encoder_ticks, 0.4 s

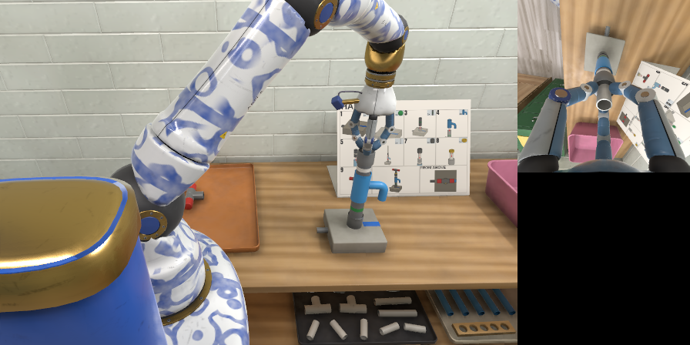R joints 71 39 29 79 -19 67 -19, 383 -425 1042, 1 0 -100, 94 -35 1, 18, tips 0 -18 147, 14 9 146, -14 8 146. Torso joints 581. Base. Camera -340 -145 1442, 84 -3 -54, -4 -100 -1
2857,2488,2377,2946,1831,2810,1827,18,0,-18,147,14,9,146,-14,8,146,581,0,0,2048

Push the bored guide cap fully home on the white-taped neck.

2858,2503,2369,2965,1825,2785,1829,23,0,-18,148,13,9,148,-19,13,150,579,0,0,2048
